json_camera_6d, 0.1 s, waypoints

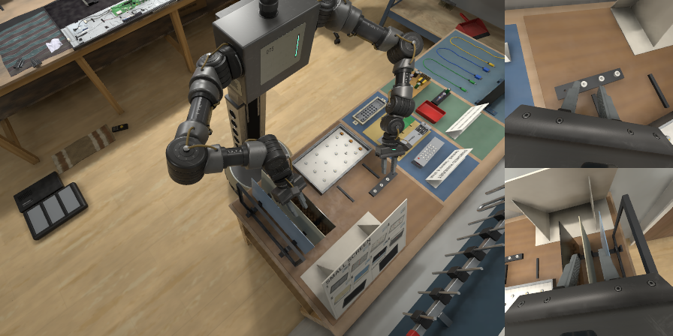R 166 145 888, 45 78 43, -77 59 -26, 36. L 614 11 1137, 13 92 37, -99 16 -5, 32. Base. Camera 1121, -3 -44 -90
{"right": {"position": [0.166, 0.145, 0.888], "rotation": [0.459, 0.215, -0.862, -0.766, 0.588, -0.261], "gripper": 0.036}, "left": {"position": [0.614, 0.011, 1.137], "rotation": [0.106, 0.361, -0.926, -0.986, 0.161, -0.050], "gripper": 0.032}, "base": [0.000, 0.000, 0.000]}

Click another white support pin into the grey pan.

{"right": {"position": [0.166, 0.145, 0.888], "rotation": [0.459, 0.215, -0.862, -0.766, 0.588, -0.261], "gripper": 0.036}, "left": {"position": [0.628, 0.022, 1.133], "rotation": [0.101, 0.364, -0.926, -0.986, 0.161, -0.045], "gripper": 0.035}, "base": [0.000, 0.000, 0.000]}
